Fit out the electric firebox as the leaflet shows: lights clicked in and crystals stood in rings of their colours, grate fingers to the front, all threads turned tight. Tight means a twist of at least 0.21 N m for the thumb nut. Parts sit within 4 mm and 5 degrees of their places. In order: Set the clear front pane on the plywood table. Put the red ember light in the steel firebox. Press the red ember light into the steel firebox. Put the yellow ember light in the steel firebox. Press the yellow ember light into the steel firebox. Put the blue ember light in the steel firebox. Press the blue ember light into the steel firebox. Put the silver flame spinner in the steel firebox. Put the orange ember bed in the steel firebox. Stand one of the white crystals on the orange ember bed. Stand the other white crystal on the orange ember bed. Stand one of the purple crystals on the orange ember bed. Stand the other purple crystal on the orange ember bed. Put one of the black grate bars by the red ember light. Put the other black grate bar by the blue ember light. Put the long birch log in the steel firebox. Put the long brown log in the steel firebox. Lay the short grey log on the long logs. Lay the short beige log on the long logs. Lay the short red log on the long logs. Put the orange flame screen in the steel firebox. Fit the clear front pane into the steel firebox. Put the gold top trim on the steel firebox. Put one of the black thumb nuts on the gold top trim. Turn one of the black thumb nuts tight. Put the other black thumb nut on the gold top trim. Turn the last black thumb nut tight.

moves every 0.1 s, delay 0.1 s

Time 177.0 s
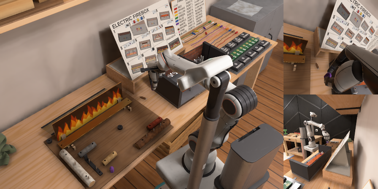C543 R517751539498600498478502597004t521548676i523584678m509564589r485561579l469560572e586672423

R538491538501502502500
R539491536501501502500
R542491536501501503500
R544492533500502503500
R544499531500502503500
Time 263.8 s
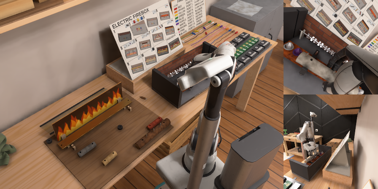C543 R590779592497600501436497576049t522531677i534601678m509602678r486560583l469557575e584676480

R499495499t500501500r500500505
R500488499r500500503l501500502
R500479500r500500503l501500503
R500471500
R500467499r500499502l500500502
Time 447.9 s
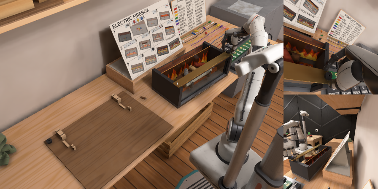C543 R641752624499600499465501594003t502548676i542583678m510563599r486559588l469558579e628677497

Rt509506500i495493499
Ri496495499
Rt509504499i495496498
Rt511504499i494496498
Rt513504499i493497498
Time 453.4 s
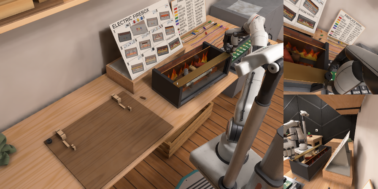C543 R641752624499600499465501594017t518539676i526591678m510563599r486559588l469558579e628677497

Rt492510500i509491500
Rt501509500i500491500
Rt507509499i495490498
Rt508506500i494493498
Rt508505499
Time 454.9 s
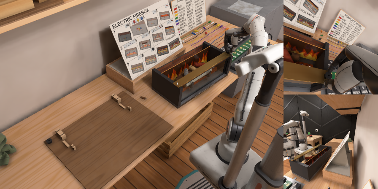C543 R641752624499600499465501594012t521542677i522587679m510563599r486559588l469558579e628677497

Rt499497500i502504500
Rt490499500i508501500
Rt483505500i515496500
Rt481509500i517491500
Rt488510500i512491500
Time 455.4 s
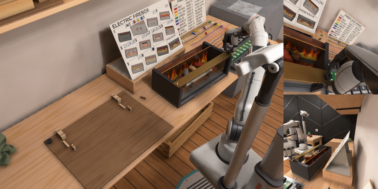C543 R641752624499600499465501594016t513540677i530591679m510563599r486559588l469558579e628677497

Rt497510499i503491499
Rt505510499i496491498
Rt508509499i494491498
Rt508506500i495494499
Rt509505499i496495498
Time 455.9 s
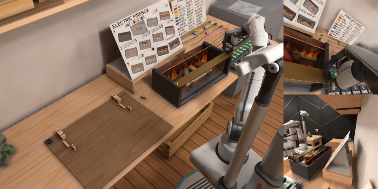C543 R641752624499600499465501594000t504551676i539580678m510563599r486559588l469558579e628677497

Rt510504499i495496498
Rt512504499i494497498
Rt513504499i492497498
Rt514505498i491496497
Rt515507498i492494497
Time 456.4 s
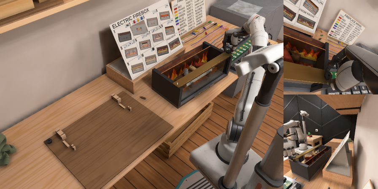C543 R641752624499600499465501594007t508546677i533584679m510563599r486559588l469558579e628677497

Rt513509497i493492497
Rt510510498
Rt505500499i498501500
Rt502497499i499504500
Rt501496499i500504500
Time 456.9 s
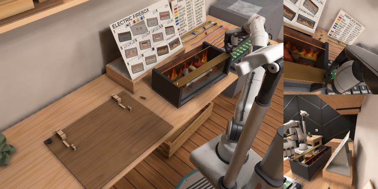C543 R641752624500600499465501594012t522542677i522588678m510563599r486559588l469558579e628677497

Rt494498500i505503500
Rt486502500i513499500
Rt481508500i518493500
Rt484510500i515491500
Rt493510500i506491499
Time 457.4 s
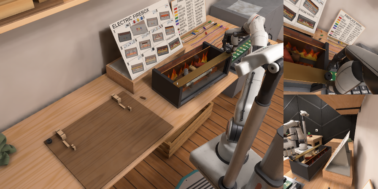C543 R641752624499600499465501594014t509542676i535589679m510563599r486559588l469558579e628677497

Rt502510500i498491499
Rt507510499i494490498
Rt509506500i495493499
Ri496495499
Rt509504499i495496498
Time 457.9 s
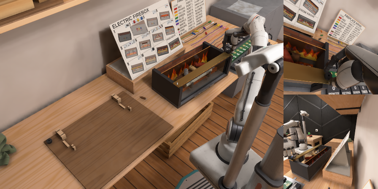C543 R641752624499600499465501594000t504551676i538579679m510563599r486559588l469558579e628677497

Rt510504499i494497498
Rt512503498i493497497
Rt513504498i492496497
Rt514506498i492495498
Rt513507498i493494498
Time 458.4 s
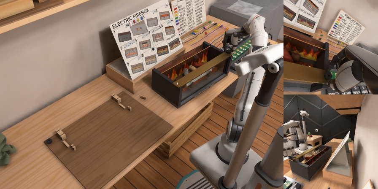C543 R641752624499600499465501594007t511545676i531585679m510563599r486559588l469558579e628677497

Rt511509498i495493498
Rt507500500i497501500
Rt504498500i498503500
Rt503496500i499505500
Rt497497499i502503499
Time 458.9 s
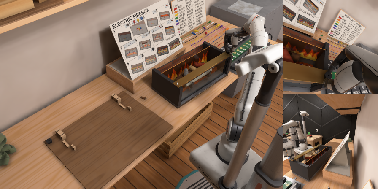C543 R641752624499600499465501594013t522541677i522589679m510563599r486559588l469558579e628677497

Rt489500500i510501500
Rt482506500i517495500
Rt482510500i517491500
Rt490510499i510491499
Rt499510499i501491499
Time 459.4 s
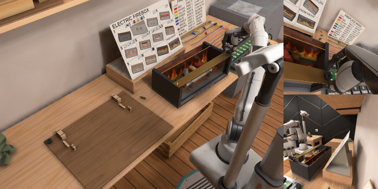C543 R641752624499600499465501594010t506544677i538587679m510563599r486559588l469558579e628677497

Rt506509499i495491498
Rt507509499i494491498
Rt508506500i495495499
Rt509505500
Rt510504499i494496498
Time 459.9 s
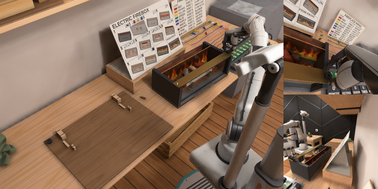C543 R641752624499600499465501594000t504550676i538580679m510563599r486559588l469558579e628677497

Rt512504499i493496498
Rt513504498i492496497
Rt514506498i492495497
Rt514507498i492494497
Rt513509498i494492498
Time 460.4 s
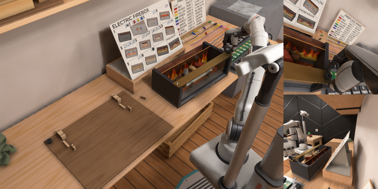C543 R641752624499600499465501594010t512544677i529586679m510563599r486559588l469558579e628677497

hold
Rt504499499i498501500
Rt502496499i499504499
Rt500497499i500504499
Rt493499500i507502500
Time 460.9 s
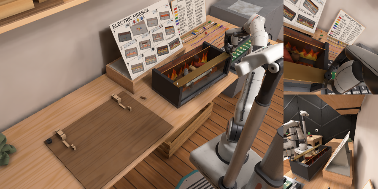C543 R641752624499600499465501594014t522541677i521589679m510563599r486559588l469558579e628677497

Rt485503500i515498500
Rt481508500i518493500
Rt486510500i513491500
Rt495510500i504491500
Rt504510500i497490499
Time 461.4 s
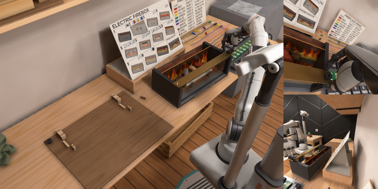C543 R641752624499600499465501594008t503546677i541585679m510563599r486559588l469558579e628677497

Rt507510499i494490498
Rt508506499i495494498
Rt508505499i496496498
Rt509504500i495496498
Rt511504499i494497498
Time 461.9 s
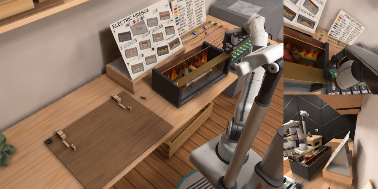C543 R641752624499600499465501594000t505550676i538580679m510563599r486559588l469558579e628677497

Rt512504499i492497498
Rt514504498i492496497
Rt513506497i492495497
Rt512508497i493493497
Rt511509498i496492498
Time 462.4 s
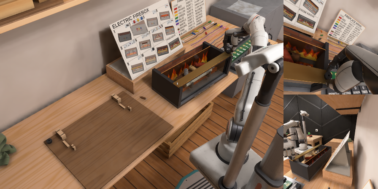C543 R641752624500600499465501594010t515544677i527586679m510563599r486559588l469558579e628677497

Rt506500500i498501500
Rt504497500i499504500
Rt501496500i499505500
Rt496498500i504503500
Rt487501500i511499500
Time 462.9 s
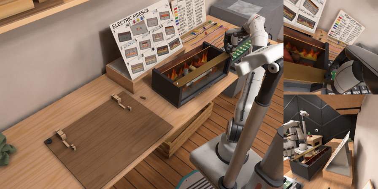C543 R641752624499600499465501594016t523540677i522590678m510563599r486559588l469558579e628677497

Rt481507500i517494500
Rt483510500i516491500
Rt491510499i508491499
Rt501510499i500491499
Rt507509499i495491498
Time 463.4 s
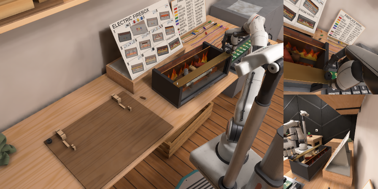C543 R641752624499600499465501594004t502548677i542583679m510563599r486559588l469558579e628677497

Rt509506500i495493499
hold
Rt509504499i495495498
Rt510504499i494496498
Rt512504498i492497497
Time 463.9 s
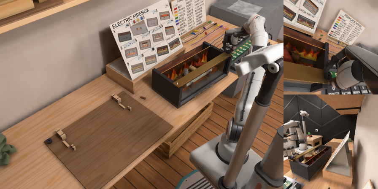C543 R641752624499600499465501594000t504550677i538580679m510563599r486559588l469558579e628677497

Rt514505498i492496497
Rt515506498i492495497
Rt514508498i492493498
Rt512509498i494492498
Rt507501500i496500500
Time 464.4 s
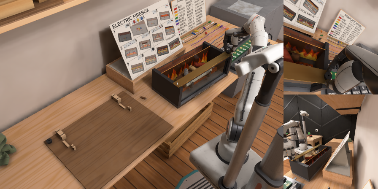C543 R641752624499600499465501594011t517543677i526587679m510563599r486559588l469558579e628677497

Rt504499500i499502500
Rt502496499i499504499
Rt499497499i502503499
Rt491499500i508501500
Rt483505500i515497500
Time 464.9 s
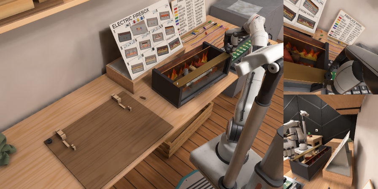C543 R641752624499600499465501594016t523539676i522591678m510563599r486559588l469558579e628677497

Rt481509500i517492500
Rt488510500i512491500
Rt497510499i503491499
Rt505510499i496490498
Rt508509499i494491498
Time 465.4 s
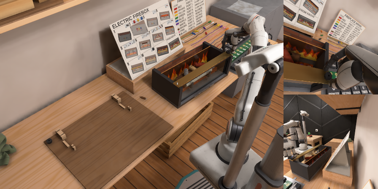C543 R641752624499600499465501594002t502549677i541582678m510563599r486559588l469558579e628677497

Rt509505500i496495499
Ri496496499
Rt510504499i495496498
Rt511504499i494497498
Rt512504498i492497497
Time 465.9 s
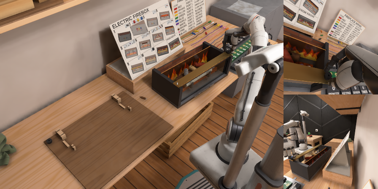C543 R641752624499600499465501594002t506549677i537581679m510563599r486559588l469558579e628677497

Rt514505498i492496497
Rt514506498i492495498
Rt512508498i493493498
Rt510509498
Rt505500500i497502500
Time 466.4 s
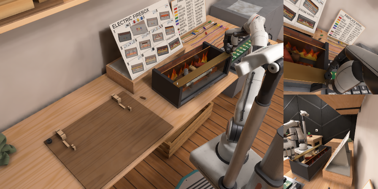C543 R641752624499600499465501594011t518543677i524587679m510563599r486559588l469558579e628677497

Rt503497499i499504500
Rt502496499i500505500
Rt495498500i506503500
Rt486502500i513499500
Rt480508500i517493500
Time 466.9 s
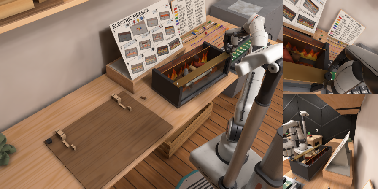C543 R641752624499600499465501594017t522539676i523592679m510563599r486559588l469558579e628677497

Rt484510500i515491500
Rt493510500i506491499
Rt503509499i499491498
Rt508510499i494490498
Rt509506500i495493499
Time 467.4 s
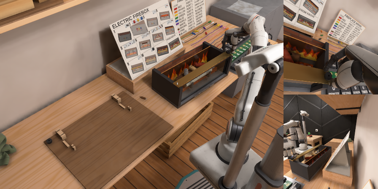C543 R641752624500600499465501594000t502550677i541580678m510563599r486559588l469558579e628677497

Rt508505500i495495499
Rt509505499i495496498
Rt511504499i494496498
Rt513504498i493497497
Rt514505498i492496497
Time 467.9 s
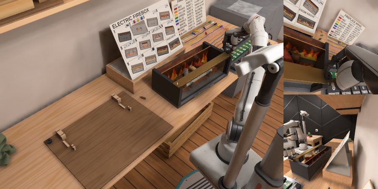C543 R641752624499600499465501594003t506548677i536582679m510563599r486559588l469558579e628677497

Rt515506498i492495497
Rt514508498i493494498
Rt512509498i495493498
Rt507500500i496501500
Rt505497500i498503500
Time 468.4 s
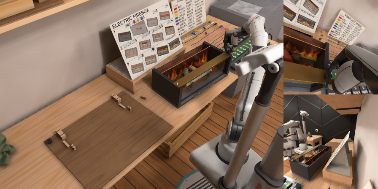C543 R641752624499600499465501594011t518543677i524587679m510563599r486559588l469558579e628677497

Rt503496500i498505500
Rt498497500i502504500
Rt489500500i510501500
Rt482505500i517495500
Rt482510500i517491500
